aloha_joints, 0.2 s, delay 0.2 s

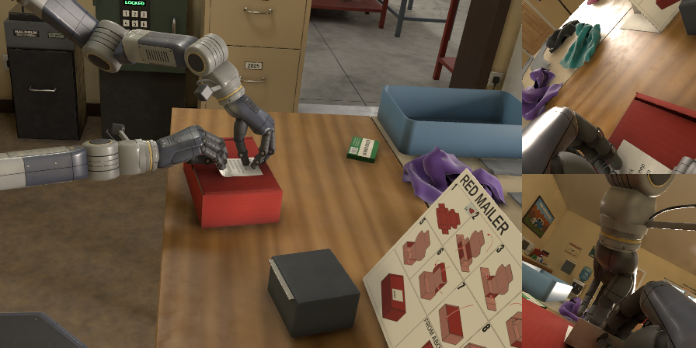R joints -16 -3 -5 90 -104 -8 111, 548 -35 100, 75 26 -61, 62 5 78, 0, tips 17 46 121, 21 54 125, 4 55 125, -13 51 121, -28 53 109. L joints 3 53 -53 62 26 -64 24, 622 -24 92, -1 0 -100, -94 35 1, 3, tips 15 -37 125, 21 -55 125, 4 -56 125, -12 -56 121, -28 -59 109. Torso joints 608. Base. Camera 447 -1111 675, 16 86 -49, 99 -13 9
[0.050, 0.933, -0.920, 1.078, 0.456, -1.124, 0.421, 0.03, 0.015, -0.037, 0.125, 0.021, -0.055, 0.125, 0.004, -0.056, 0.125, -0.012, -0.056, 0.121, -0.028, -0.059, 0.109, -0.287, -0.049, -0.095, 1.571, -1.819, -0.145, 1.940, 0.00, 0.017, 0.046, 0.121, 0.021, 0.054, 0.125, 0.004, 0.055, 0.125, -0.013, 0.051, 0.121, -0.028, 0.053, 0.109, 0.608, 0.000, 0.000, 0.000]

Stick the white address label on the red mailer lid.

[0.046, 0.924, -0.926, 1.060, 0.452, -1.110, 0.420, 0.04, 0.015, -0.037, 0.125, 0.021, -0.056, 0.126, 0.004, -0.056, 0.125, -0.012, -0.056, 0.121, -0.028, -0.059, 0.109, -0.281, -0.041, -0.098, 1.571, -1.774, -0.139, 1.897, 0.00, 0.016, 0.045, 0.121, 0.021, 0.055, 0.125, 0.004, 0.056, 0.125, -0.013, 0.052, 0.121, -0.028, 0.054, 0.109, 0.607, 0.000, 0.000, 0.000]
